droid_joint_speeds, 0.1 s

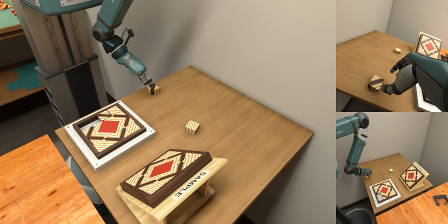R joints -15 75 143 -81 34, 340 107 67, 9 37 -92, 98 -20 2, 27, tips 15 18 125, 15 76 126, 6 44 74. Torso joints 899. Base. Camera 913 -381 575, -51 54 -67, 73 68 0

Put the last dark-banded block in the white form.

[-0.24, 0.12, -0.13, -0.04, 0.31, 0.71, 0.000, 0.000, 0.000, 0.000, 0.000, 0.000, 0.000, 0.000, 0.000, 0.000, 0.000, 0.000, 0.00]
